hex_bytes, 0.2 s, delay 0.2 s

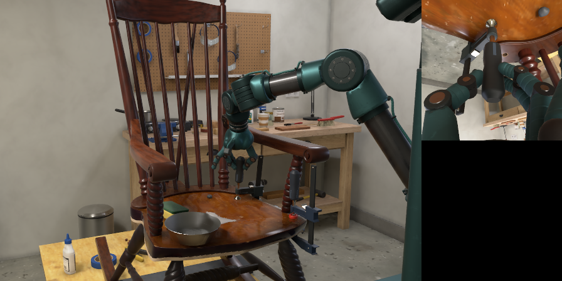R 98 338 1459, 7 91 41, -92 -10 39, 16, tips 0 -18 143, 35 83 143, 12 16 145, -12 17 146, -35 85 142. Camera 1392, 0 17 98, 100 0 0

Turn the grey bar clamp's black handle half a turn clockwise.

7FE8088018EC861A4AFCC800800800800800800800800800800800800800800800
